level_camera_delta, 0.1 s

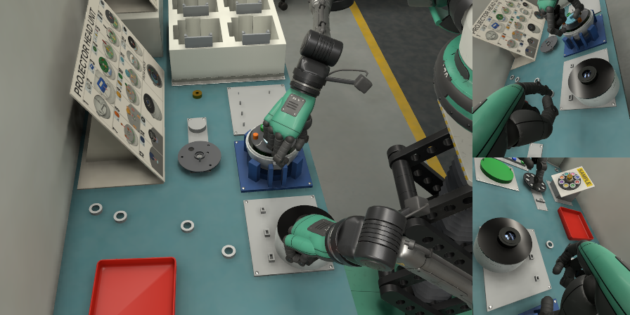R 111 742 744, 0 100 -1, -60 -1 -80, 21, tips 17 21 107, 17 70 108, 7 44 75, -10 40 66, -21 39 60. L 130 722 482, -1 100 0, 58 0 -82, 0, tips 33 -78 94, 29 -110 121, 5 -40 64, -10 -37 59, -22 -37 54. Base. Camera 1672, 0 71 71, 100 0 0

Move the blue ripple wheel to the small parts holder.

R487500545501517499491t501506500i501497500m500500500r500500500l500500500 Lt500500500i500500500m500500501r500500500l500500500 B500500500
